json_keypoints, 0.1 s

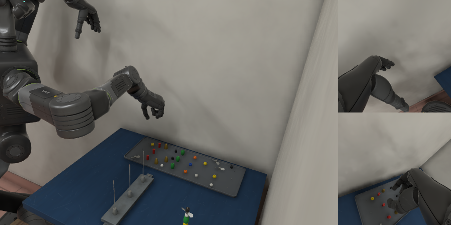R 463 -334 175, 8 19 -98, 95 -33 2, 13, tips 15 27 124, 15 66 125, 6 43 74, -10 40 66, -21 39 60. L 299 -96 469, 1 10 -99, -85 -52 -6, 96, tips 15 12 123, 21 -106 124, 4 -106 125, -13 -107 122, -28 -104 102. Base. Camera -31 -1172 693, 50 74 -45, 84 -54 6
{"right": {"points": [453.3, -356.4, 292.3, 447.7, -328.7, 174.6, 478.6, -339.3, 175.1], "thumb": [15.2, 26.7, 124.2], "index": [15.4, 65.5, 124.7], "middle": [6.5, 43.3, 74.1], "ring": [-9.9, 40.3, 65.8], "little": [-21.3, 39.4, 59.6]}, "left": {"points": [297.9, -108.1, 587.9, 249.5, -125.9, 465.0, 348.2, -65.4, 472.1], "thumb": [15.0, 12.0, 123.1], "index": [21.1, -105.7, 124.2], "middle": [4.0, -106.2, 125.3], "ring": [-12.5, -106.9, 121.5], "little": [-28.1, -104.4, 102.2]}, "base": [0.0, 0.0, 0.000]}

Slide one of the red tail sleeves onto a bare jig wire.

{"right": {"points": [446.8, -364.0, 251.5, 447.7, -332.9, 134.8, 472.0, -343.0, 135.3], "thumb": [15.3, 30.1, 123.5], "index": [15.4, 63.5, 124.3], "middle": [6.3, 43.3, 73.3], "ring": [-9.9, 40.3, 64.8]}, "left": {"points": [298.1, -108.1, 587.9, 249.6, -126.0, 465.0, 348.3, -65.5, 472.0]}}
